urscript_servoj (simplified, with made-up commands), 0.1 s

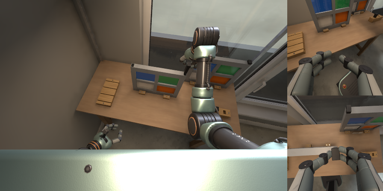R joints 28 -3 98 -9 -106 99, 600 -242 1160, 33 -9 -94, -21 -98 2, 13, tips 0 -14 144, 12 16 146, -12 16 146. L joints -47 3 118 51 -35 19, 297 142 975, 64 -45 -62, -62 -78 -7, 18, tips 0 18 145, 12 -17 146, -12 -17 146. Torso joints 940. Base. Head 0 61. Camera 118 0 1684, 48 0 -87, 0 -100 0
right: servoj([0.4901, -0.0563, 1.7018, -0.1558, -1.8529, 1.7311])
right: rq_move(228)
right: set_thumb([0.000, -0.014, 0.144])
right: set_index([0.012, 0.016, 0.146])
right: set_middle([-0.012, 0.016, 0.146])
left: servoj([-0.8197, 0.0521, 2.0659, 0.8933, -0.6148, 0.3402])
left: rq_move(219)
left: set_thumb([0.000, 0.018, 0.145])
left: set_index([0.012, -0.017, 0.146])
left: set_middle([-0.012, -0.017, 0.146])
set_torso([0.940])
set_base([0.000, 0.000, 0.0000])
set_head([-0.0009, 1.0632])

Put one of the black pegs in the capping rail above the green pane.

right: servoj([0.4895, -0.0667, 1.6970, -0.1864, -1.8480, 1.7274])
right: rq_move(255)
right: set_thumb([0.000, 0.017, 0.126])
right: set_index([0.012, -0.011, 0.133])
right: set_middle([-0.012, -0.012, 0.132])
set_base([0.000, 0.000, -0.0002])
